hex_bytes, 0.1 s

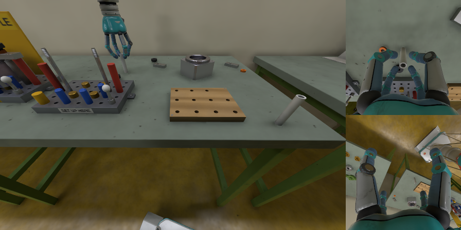R 491 -166 5, 1 100 -1, -95 1 31, 126, tips 0 -73 123, 72 0 123, 0 72 123, -72 0 123. L -220 132 546, 0 100 0, 72 0 70, 36, tips 0 25 123, 25 0 124, 0 -25 123, -24 0 124. Base. Camera 1029, 0 66 75, 100 0 0

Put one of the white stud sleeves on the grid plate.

800800800800800800000800800800800800800800800800800800800800800800800800800C148007BF8007B280080180084180184E800801800800800
